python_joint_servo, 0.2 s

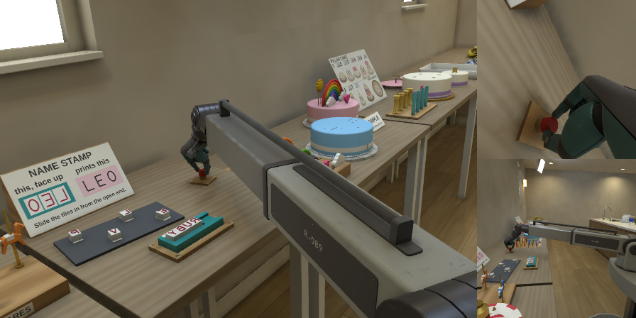R joints 23 93 314 1 -50 -38, 900 -360 900, 5 -41 -91, 99 12 0, 6, tips 15 31 122, 16 67 123, 6 36 87, -8 31 78, -18 32 70. Torso joints 548. Base. Camera -41 364 1358, 69 -64 -34, -70 -71 -6
arm.servo_j([0.396, 1.622, 0.314, 0.015, -0.869, -0.661])
arm.gripper.move(0.006)
arm.move_thumb(0.015, 0.031, 0.122)
arm.move_index(0.016, 0.067, 0.123)
arm.move_middle(0.006, 0.036, 0.087)
arm.move_ring(-0.008, 0.031, 0.078)
arm.move_little(-0.018, 0.032, 0.070)
torso.move(0.548)
base.move(0.000, 0.000, 0.000)

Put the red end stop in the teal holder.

arm.gripper.move(0.000)
arm.move_thumb(0.017, 0.046, 0.116)
arm.move_index(0.018, 0.053, 0.120)
arm.move_middle(0.006, 0.035, 0.084)
arm.move_ring(-0.008, 0.031, 0.075)
arm.move_little(-0.017, 0.032, 0.068)
